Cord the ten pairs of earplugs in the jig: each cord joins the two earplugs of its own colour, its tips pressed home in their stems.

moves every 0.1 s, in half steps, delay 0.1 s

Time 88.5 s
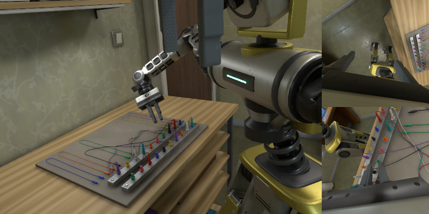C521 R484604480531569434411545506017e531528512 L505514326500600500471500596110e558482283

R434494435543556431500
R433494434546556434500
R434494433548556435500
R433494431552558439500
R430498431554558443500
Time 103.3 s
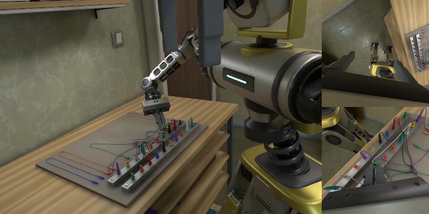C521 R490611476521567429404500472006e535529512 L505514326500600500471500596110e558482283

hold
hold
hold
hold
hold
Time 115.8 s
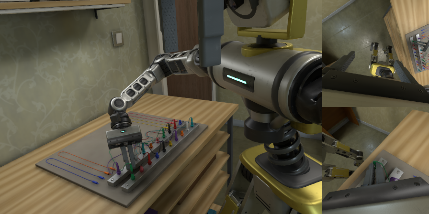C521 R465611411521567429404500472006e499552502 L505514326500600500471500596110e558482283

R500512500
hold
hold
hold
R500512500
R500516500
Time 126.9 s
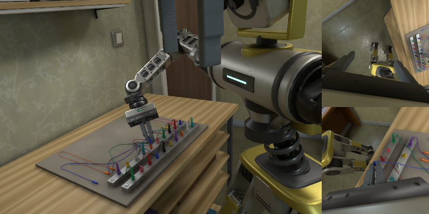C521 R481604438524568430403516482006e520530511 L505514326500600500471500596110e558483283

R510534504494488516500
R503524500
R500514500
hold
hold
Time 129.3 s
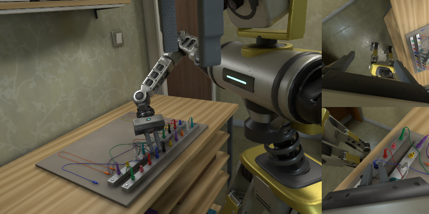C521 R483615439521567429404500472017e518533511 L505514326500600500471500596110e558483283

R496486510
R493474520500502500500
R488462522503506494500
R484456518506510484500
R472468501512522465500
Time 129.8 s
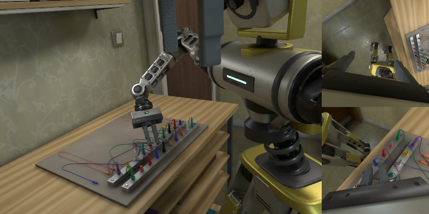C521 R482609442521567429404502474017e521530511 L505514326500600500471500596110e558483283

R457484485520536445500
R445494475529546432500
R436496469536552427500
R433496467540554429500
R432496465543554431500
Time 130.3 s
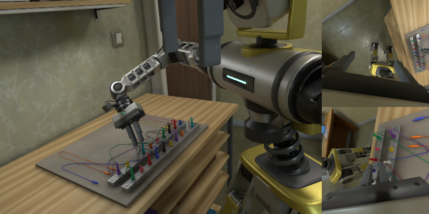C521 R469604438532569435415552513017e509539508 L505514326500600500471500596110e558483283

R430494464546556434500
R431494463549556437500e419536443
R431494463551556441500
R429498463554558443500
R427514461557558446500
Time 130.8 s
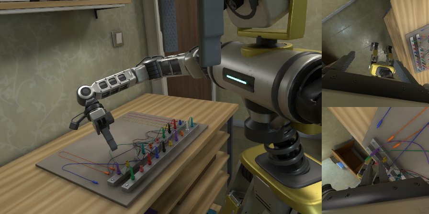C521 R448602427546572448486564575017e487552494 L505514326500600500471500596110e558483283

R427528461558558447500
R433548464558558453500
R443558470556554462500
R464550481544540472500
R481534491526526483500
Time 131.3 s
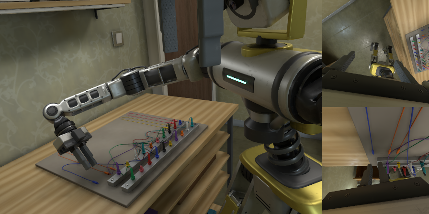C521 R431612418555574460549510587017e468557466 L505514326500600500471500596110e558483283

R491518498512512492500
hold
R500502500501500501500
hold
hold
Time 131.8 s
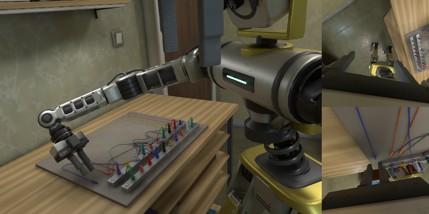C521 R429616417556574463556500583017e466558458 L505514326500600500471500596110e558483283

R514518491
R529534483
R525536487
R514528494e503506503
R506516497
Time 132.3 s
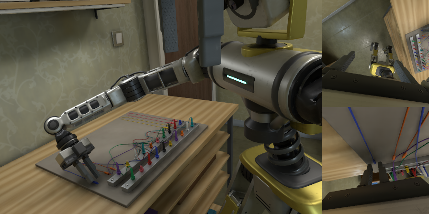C521 R434622415556574463556500583017e468561461 L505514326500600500471500596110e558483283

hold
hold
R500500500500500500483
hold
hold
hold
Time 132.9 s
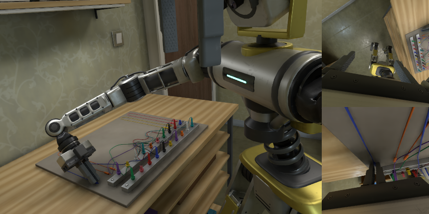C521 R434623415556574463556500583006e468561461 L505514326500600500471500596110e558482283

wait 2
R500484500
R500464500499498501500
R503438503492492506500
R509418511482484511500
R527416533468472520500
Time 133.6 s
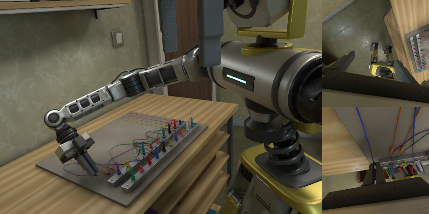C521 R435613415555575462552505585006e468558465 L505514326500600500471500596110e558482283

R548428557456460528500
R569458581451454534500
R584484598448450540500
R591498606450450544500
R591502606451450545500
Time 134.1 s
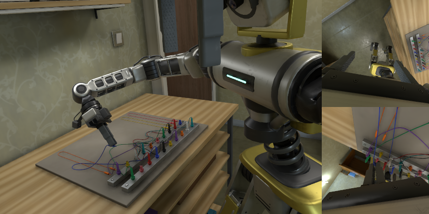C521 R451600435548573451507553585006e485552492 L505514326500600500471500596110e558482283

R591506606453450546500
R589506604456452549500
R588506603459454552500e604424537
R585506600460454553500e592436521
R582506601462452554500e587448511
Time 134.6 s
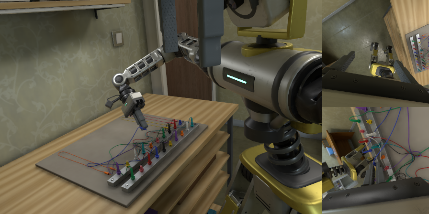C521 R476602464539570440445570546006e516534510 L505514326500600500471500596110e558482283

R583506602465452557500
R585506600466454561500
R585504600468454563500
R577504594472454561500
R570508584476458559500
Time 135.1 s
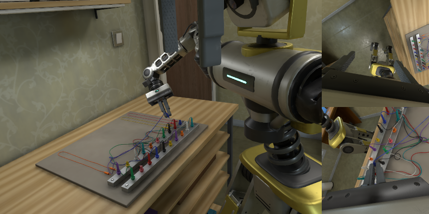C521 R499603491527568432405532495006e538523511 L505514326500600500471500596110e558482283

R553522561483468546500
R532534537489478530500
R514534518497488516500
R503526506
R500514500
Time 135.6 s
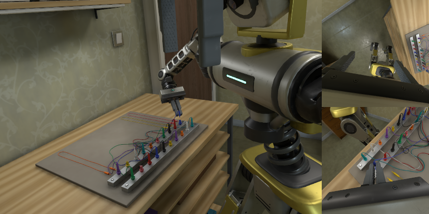C521 R509610503520567429404500472006e544527511 L505514326500600500471500596110e558482283

hold
hold
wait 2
R500506500
R500510497
R500512497
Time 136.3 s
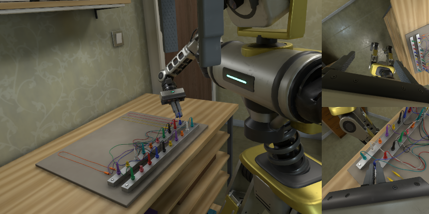C521 R509611503521567429404500472006e543528511 L505514326500600500471500596110e558482283

R500512500
hold
hold
hold
hold
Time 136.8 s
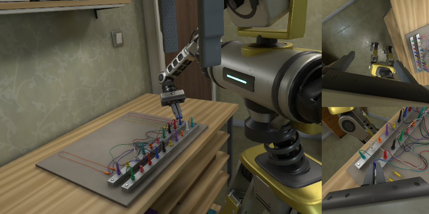C521 R509613503520567429404500472006e542529512 L505514326500600500471500596110e558482283

R500510500
R500514500
R500518500
R500516500
hold
hold
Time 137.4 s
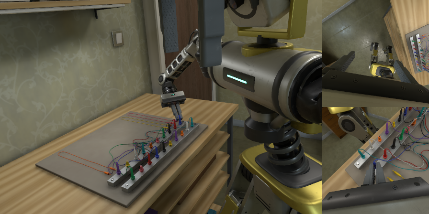C521 R509614503521566428404500472006e541530512 L505514326500600500471500596110e558482283

hold
R500508500
R500502500503500500511
hold
hold
hold
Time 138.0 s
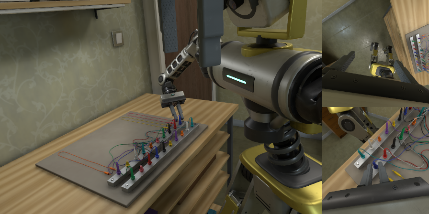C521 R509615503521567429404500472017e541530512 L505514326500600500471500596110e558482283

R500496500
R496486510
R494476519
R488462516503504494500
R481456507505510486500
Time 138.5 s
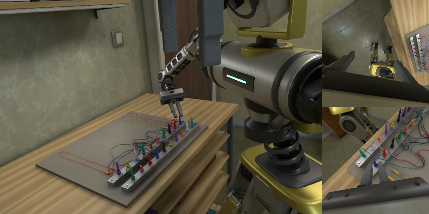C521 R508611505521567429404501473017e542529512 L505514326500600500471500596110e558482283

R463468478512522465500
R446484446521536446500
R429494423529544435500
R422494413533550430500
R422496411536552433500
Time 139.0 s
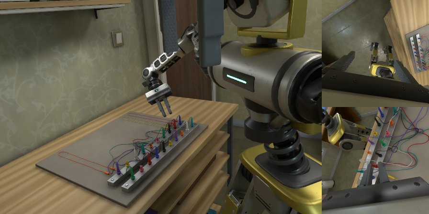C521 R494604493531569435411545506017e535525511 L505514326500600500471500596110e558482283

R422496411538552437500
R420494412541550440500
R422494413541550443500
R422496413544552445500
R420496412547552445500
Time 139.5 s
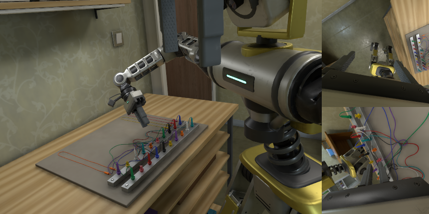C521 R472603469543571444463570561017e516534510 L505514326500600500471500596110e558482283

R416500408550554448500
R410514403554556449500
R410532403555558450500
R419550411557558455500
R435556428555552460500
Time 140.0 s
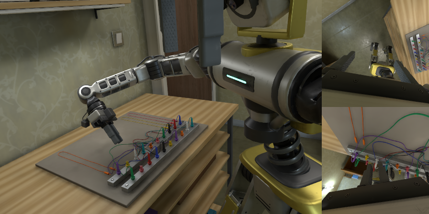C521 R448607443552573456531532589017e489552495 L505514326500600500471500596110e558482283

R459546455541538472500
R481530480526524486500
R493516493
R499506499503504500500
hold
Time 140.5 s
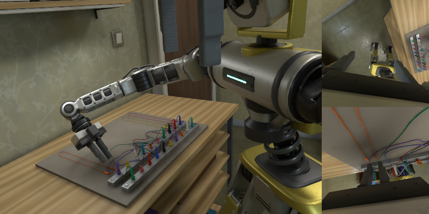C521 R441616434555574462556500583017e476559479 L505514326500600500471500596110e558482283

hold
R512510495500496500500
R523520489e506500508
R523526489500498500500
R515524492
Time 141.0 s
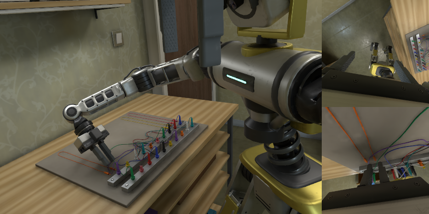C521 R444619432556574463555500583017e477559480 L505514326500600500471500596110e558482283

R510524495
R504520498
hold
hold
R500502500
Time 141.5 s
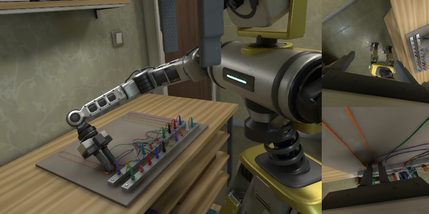C521 R446623432556574463555500584017e478561480 L505514326500600500471500596110e558482283

hold
R500502500500500500483
hold
hold
hold
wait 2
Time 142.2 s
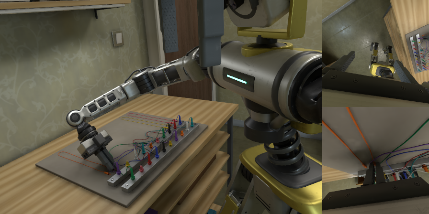C521 R445623431556574463555500584006e478561480 L505514326500600500471500596110e558482283

hold
R500486500
R501464501499498501500
R501436501490492505500
R504418504479482511500
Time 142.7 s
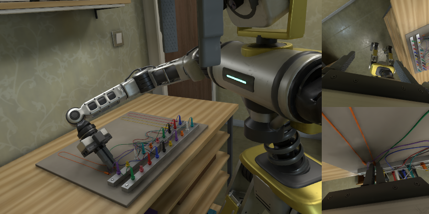C521 R446620432556574463554501584006e478560481 L505514326500600500471500596110e558482283

R513418512464468522500
R524428521451454534500
R537456528444448541500
R544484534443446545500
R546500536445446550500
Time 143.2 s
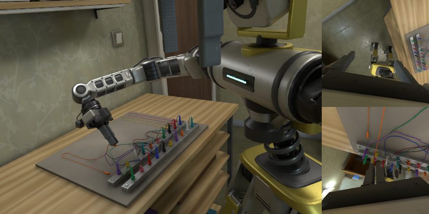C521 R451601436551573454519542589006e487553493 L505514326500600500471500596110e558482283

R544504534446446554500
R544506534449444556500
R541506535452446559500
R541506532455446562500
R541506532455446565500
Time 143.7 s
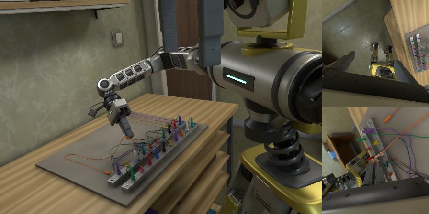C521 R462602445541571443456571555006e505544506 L505514326500600500471500596110e558482283

R540506530458448567500
R537506531463450569500e555452514
R536506529467450570500e549462509
R530508524472454567500e543472506
R522522517480466549500
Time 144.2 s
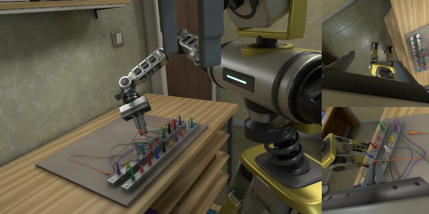C521 R474603454526568432404528492006e519530510 L505514326500600500471500596110e558483283

R515534511488478532500
R506532505494488516500
R501524501
R500514500
R500504500
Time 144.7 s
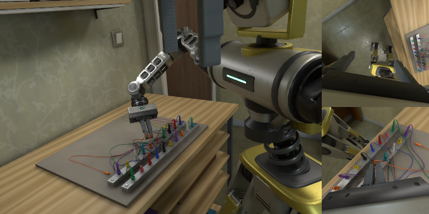C521 R477610457521567428404500472006e521530511 L505514326500600500471500596110e558482283

R500500500501500501500
hold
hold
R507500501
R513502504
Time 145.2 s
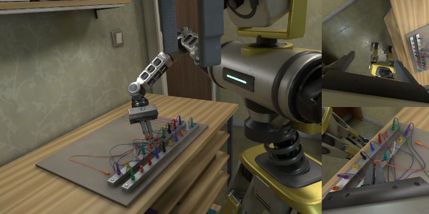C521 R477611457521567429404500472006e521530511 L505514326500600500471500596110e558482283

R513508504
R509514505
R499514507
R491508510
R489504512
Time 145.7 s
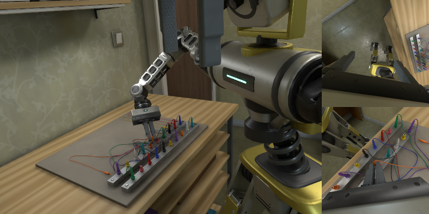C521 R479613458521567429404500472006e521529511 L505514326500600500471500596110e558482283

R489500509
R490490502
R495482493
R501486487
R502492483
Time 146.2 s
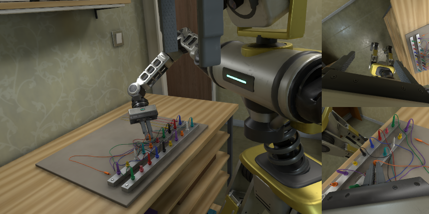C521 R477612459521567429404500472006e521530511 L505514326500600500471500596110e558482283

R501496487
hold
hold
hold
R500508500
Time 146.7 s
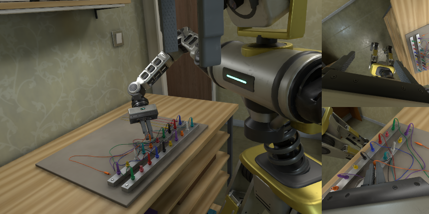C521 R477611457521567429404500472006e521530511 L505514326500600500471500596110e558482283

R500514500
R500516500
R500516500
R500520500
R500522500
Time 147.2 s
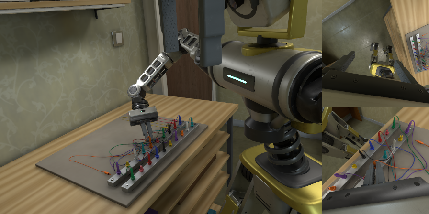C521 R477613457521567428404500472006e520531511 L505514326500600500471500596110e558482283

R500518500
hold
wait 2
R500508500
R500504500503500500511
R500502500
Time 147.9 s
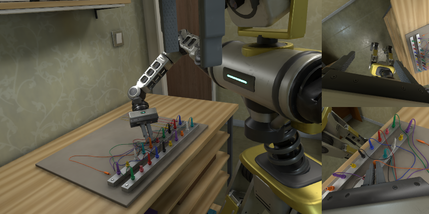C521 R477614457521566428404500472006e519532511 L505514326500600500471500596110e558482283

hold
hold
R499498501
R496488510
R494474519
